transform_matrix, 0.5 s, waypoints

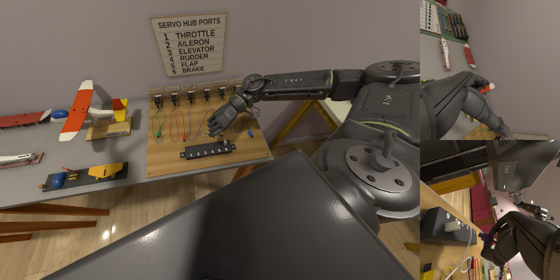R 349 -144 77, 21 63 -75, -62 68 39, 3, tips 15 28 91, 15 49 92, 5 38 53, -9 36 47, -18 35 43. L 461 211 361, 68 -69 -25, -56 -71 43, 81, tips 13 10 103, 18 -89 104, 3 -89 105, -11 -90 102, -24 -88 86. Base. Head -26 60. Camera 112 -29 490, 44 -21 -87, -43 -90 0
right matrix: -0.754 -0.623 0.208 0.349 -0.386 0.676 0.627 -0.144 -0.532 0.393 -0.750 0.077; gripper: 0.003; thumb: 0.015 0.028 0.091; index: 0.015 0.049 0.092; middle: 0.005 0.038 0.053; ring: -0.009 0.036 0.047; little: -0.018 0.035 0.043
left matrix: 0.478 -0.559 0.677 0.461 0.153 -0.706 -0.691 0.211 0.865 0.434 -0.252 0.361; gripper: 0.081; thumb: 0.013 0.010 0.103; index: 0.018 -0.089 0.104; middle: 0.003 -0.089 0.105; ring: -0.011 -0.090 0.102; little: -0.024 -0.088 0.086
base: 0.000 0.000 0.000
head: -0.446 1.053

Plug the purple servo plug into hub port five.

right matrix: -0.432 -0.867 0.247 0.323 -0.434 0.440 0.786 -0.156 -0.790 0.232 -0.567 0.060; gripper: 0.000; thumb: 0.015 0.035 0.087; index: 0.016 0.042 0.088; ring: -0.009 0.036 0.046; little: -0.018 0.034 0.044
left matrix: 0.477 -0.559 0.678 0.461 0.153 -0.707 -0.691 0.211 0.865 0.433 -0.251 0.361
head: -0.445 1.051
